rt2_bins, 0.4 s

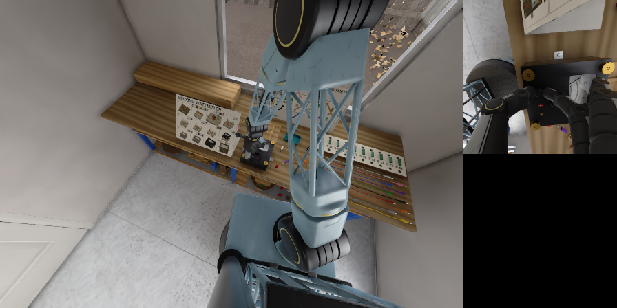R 480 192 857, 5 -1 -100, 95 -31 5, 12, tips 0 -20 176, 30 105 172, 0 16 178, -30 100 175. Base. Camera 5 216 1662, 48 10 -87, 20 -98 0

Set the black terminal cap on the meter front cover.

0 128 128 121 128 128 128 255 128 128 128 128 128 128 128 128 128 128 128 128 128 128 128
